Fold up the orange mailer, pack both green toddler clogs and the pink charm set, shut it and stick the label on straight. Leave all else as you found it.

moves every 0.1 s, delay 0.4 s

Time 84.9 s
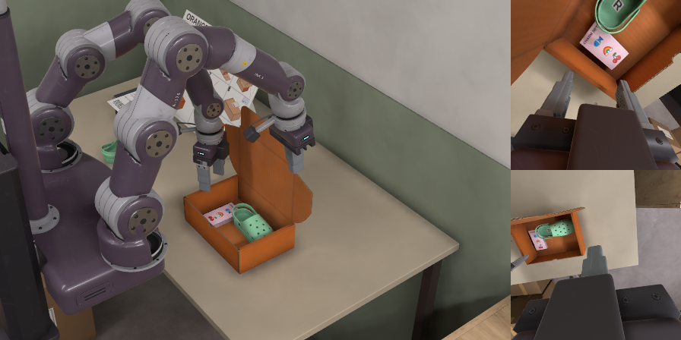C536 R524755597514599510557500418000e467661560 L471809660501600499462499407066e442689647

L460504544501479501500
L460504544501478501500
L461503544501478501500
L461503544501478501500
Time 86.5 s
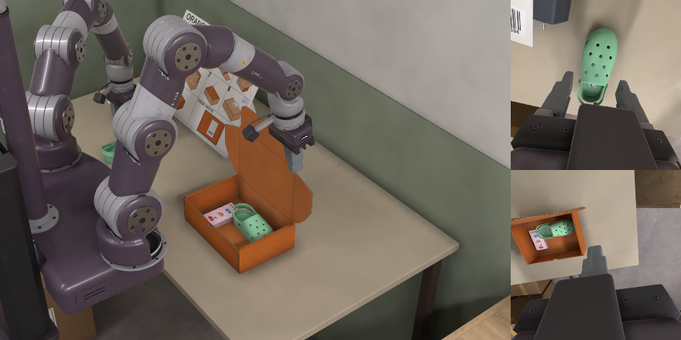C536 R523755598514599510557500418000e467661560 L409815727500600499571499429066e401701688

L500499499
hold
hold
L500510496500501500522
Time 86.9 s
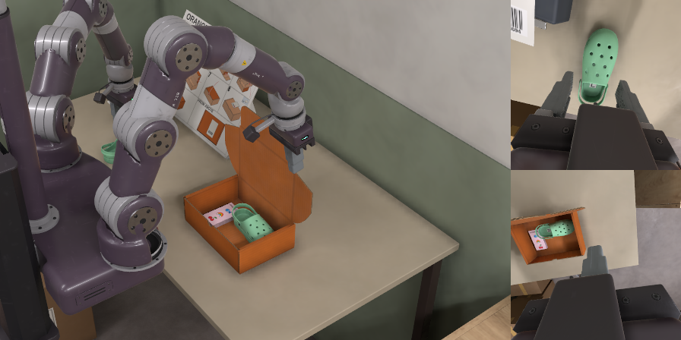C536 R524755597514599510557500418000e467661560 L409815727500600500571500429066e401701688

L500522494500503500500
L500527495
L500525497
L500521499
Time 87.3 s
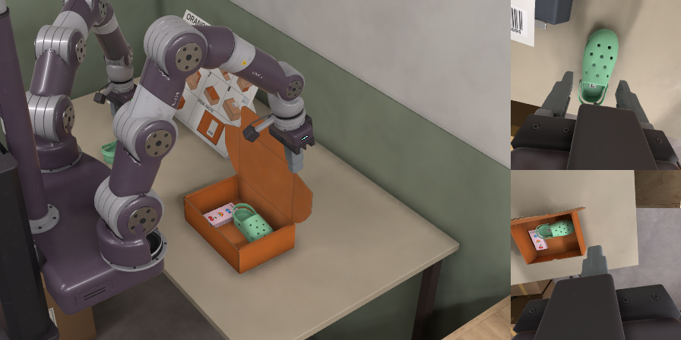C536 R524755597514599510557500418000e467661560 L409815727500600500571500429066e401701688

L500517499
L500509499
L500502499
hold
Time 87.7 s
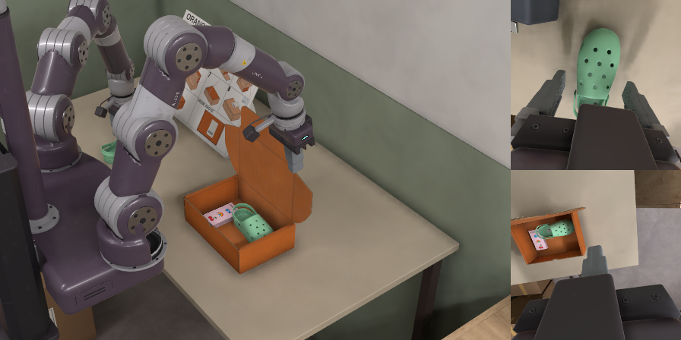C536 R524755598514599510557500418000e467661560 L409827726500600499569500427088e402708691

hold
hold
hold
L500499498500500500460
L500499498500500500460
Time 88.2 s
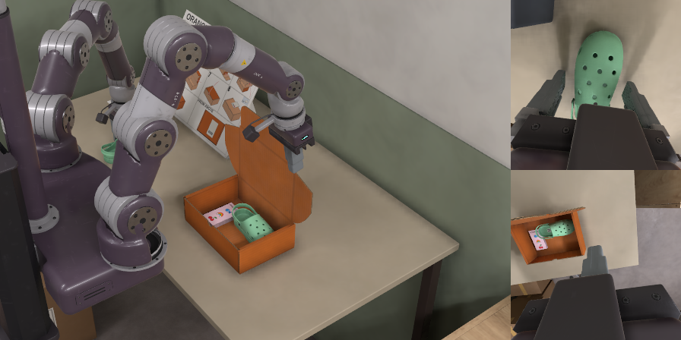C536 R524755597514599510557500418000e467661560 L409831726500600500569500428088e402712692

L500498499500500500468
hold
hold
L499499499
L499487498
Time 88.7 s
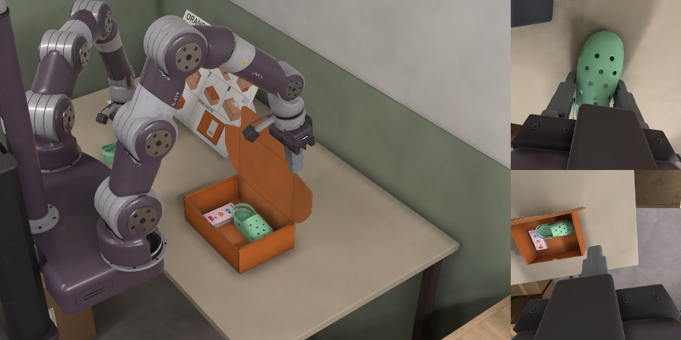C536 R524755598514599510557500418000e467661560 L409831726500600500569500428053e402712692

L500465498
L507454490500505500500
L517462475500512500496
L526475463500517500500
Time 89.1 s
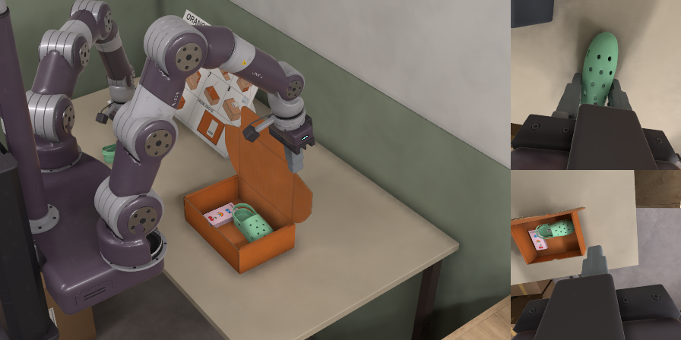C536 R524755598514599510557500418000e467661560 L409830726500600499569500428041e402712692

L531485456499520500500
L532490454499521500500
L532492453499521499500
L532492453499521499500
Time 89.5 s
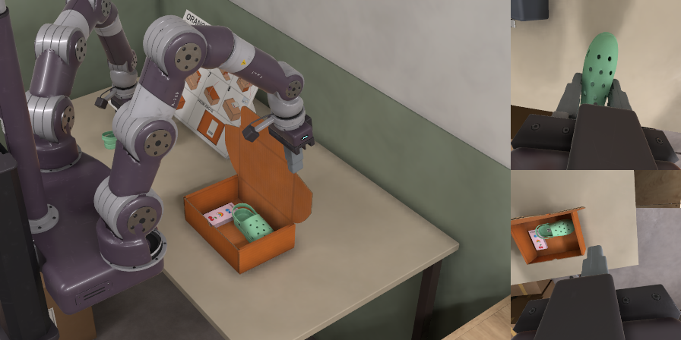C536 R524755597514599510557500418000e467661560 L414815720500600500560500420041e404699686

Re500500500 L533491453499522500500e526486476
L533491453499522500500
L533491453499522499500
L533492454499522499500
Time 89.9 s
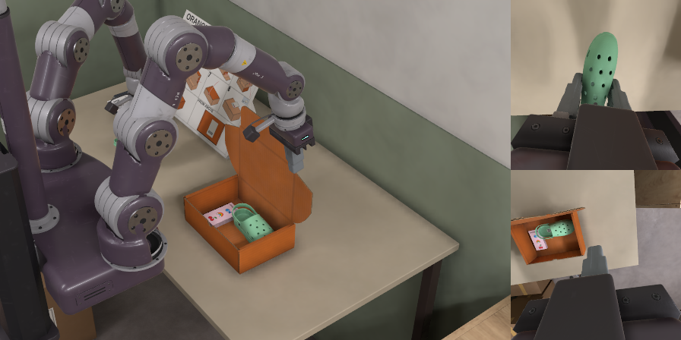C536 R524755597514599510557500418000e467661560 L428811701500600500534500406040e413691675

L533493453499522499500
L533494453499521500500
L533496454499521500500
L534498455499522499500
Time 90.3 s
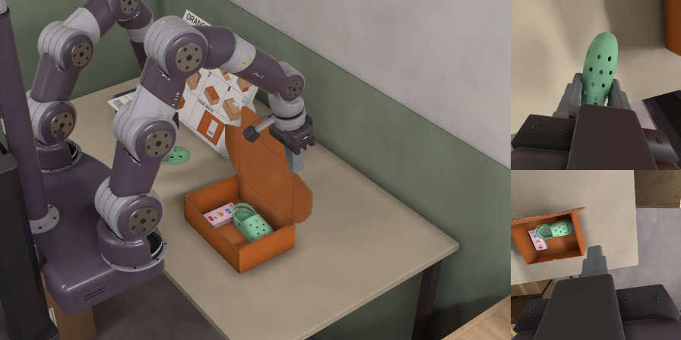C536 R524755597514599510557500418000e467661560 L441807682500600500503500400040e423685664

L535499455499522499500
L536500455499522499500
L536500455499521499500
L535500455499521499500
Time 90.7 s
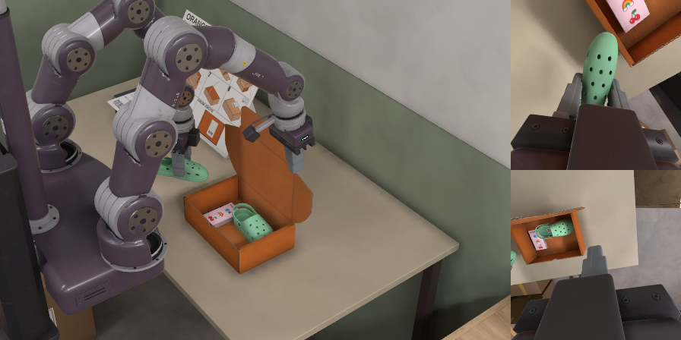C536 R524755597514599510557500418000e467661560 L456805663499600500472500404040e433683651

L535499455499522499500
L535500455499522499500
L535500455499521499500
L527500465499517499500
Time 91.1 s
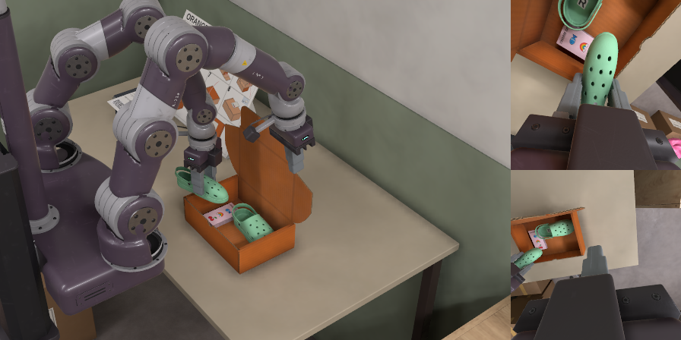C536 R524755597514599510557500418000e467661560 L471806645499600500444500417040e441685637

L513499482
hold
L499499500
hold
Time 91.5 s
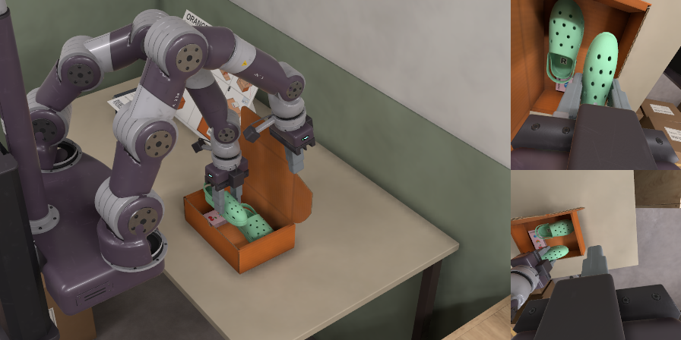C536 R524755597514599510557500418000e467661560 L486806626499600500421500438040e448689625

hold
L499517500
L499534501
L499538501
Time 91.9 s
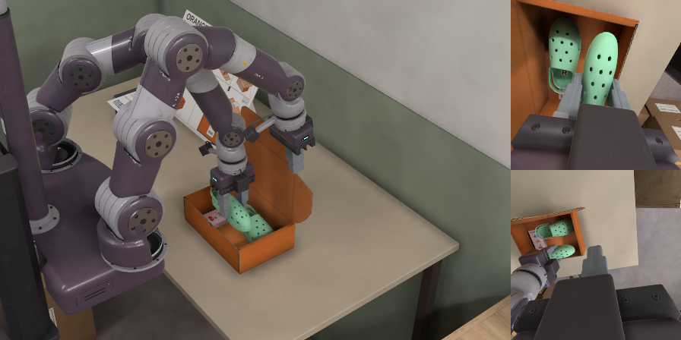C536 R524755597514599510557500418000e467661560 L487806624500600500419500442040e449690622

L499533501
L498529500
L499526500
L502517502
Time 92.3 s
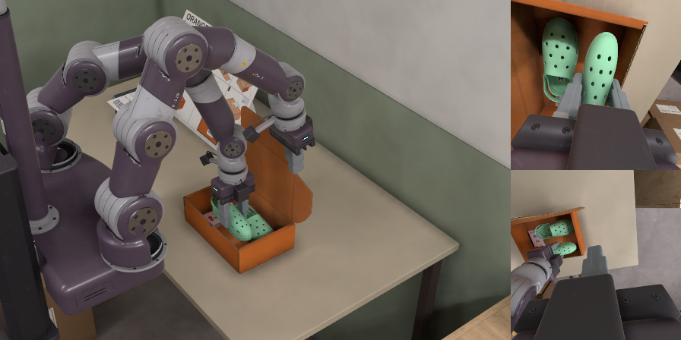C536 R524755597514599510557500418000e467661560 L488815624499600500419499442040e453695623

L504509504
L503504503
L500502501
hold
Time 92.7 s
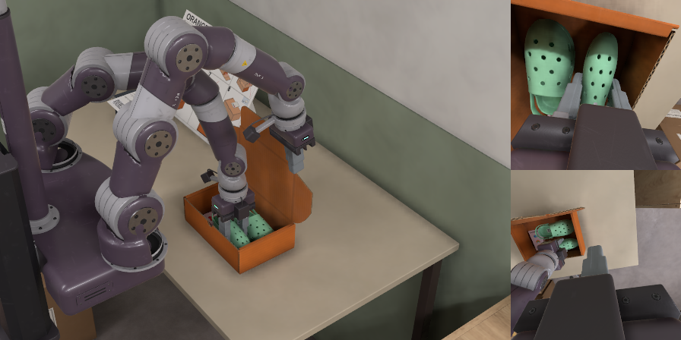C536 R524755597514599510557500418000e467661560 L488828624499600500419499442040e457706623

L499500500
hold
hold
hold
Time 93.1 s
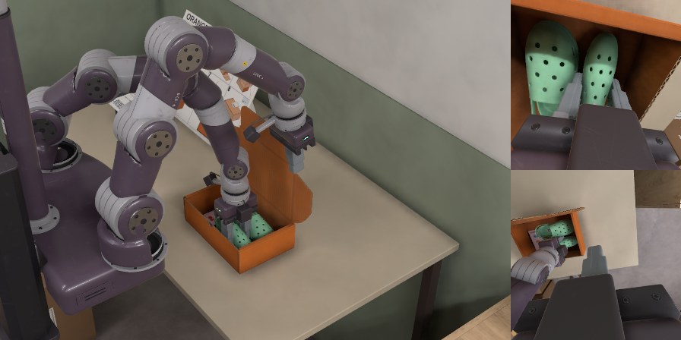C536 R524755597514599510557500418000e467661560 L489830625500600500419500442040e459709624

hold
L499499501
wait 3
L498499500500500500526
hold
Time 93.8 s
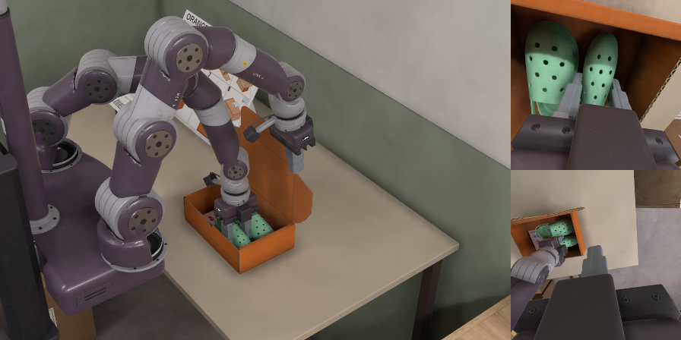C536 R524755597514599510557500418000e467661560 L489830625500600500419500442040e459709624

hold
hold
L499491500
L499476500
L499465500
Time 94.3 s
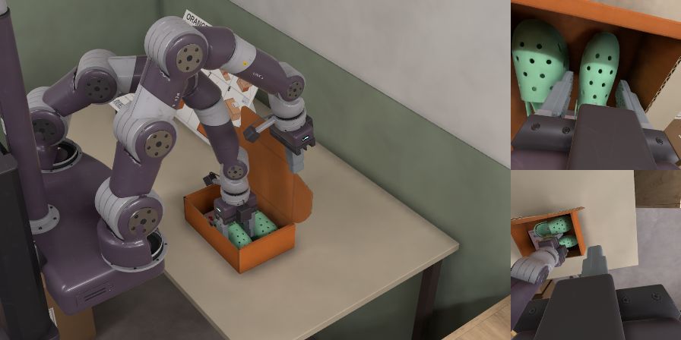C536 R524755597514599510557500418000e467661560 L489830625500600500419500442066e459709624

L499462500
L494466506499500500500
L485473516497500498500
L476482527496500497500
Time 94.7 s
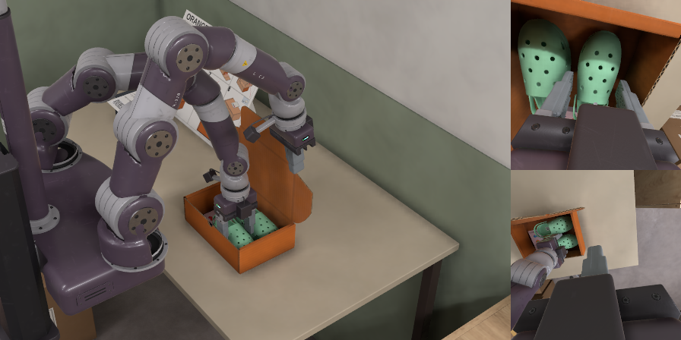C536 R524755597514599510557500418000e467661560 L489825625500600500419500442066e457705624

L470492535495500497500
R496499510 L467499538495500497500
R493499528 L466501539496500497500
R491499541 L467503539496500497500
